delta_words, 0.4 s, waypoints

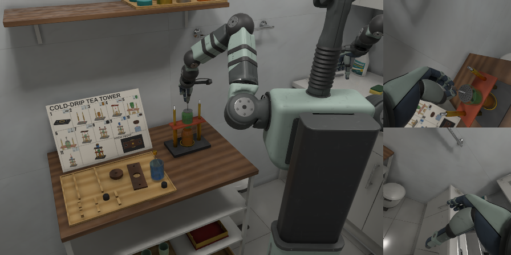R 612 451 1179, 0 100 0, 1 0 100, 81, tips 13 -10 103, 18 89 104, 3 90 105, -11 90 102. L -18 620 1263, -2 100 0, 24 1 -97, 5, tips 13 -32 104, 21 -51 105, 6 -48 105, -9 -36 47. Base. Camera 879, 0 52 85, 100 0 0

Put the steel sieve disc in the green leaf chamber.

R up 1 L left 2 down 8 near 2 tipaway 3 tipleft 2 close 5t501485494i498510496m499507497r500500500 B500500500
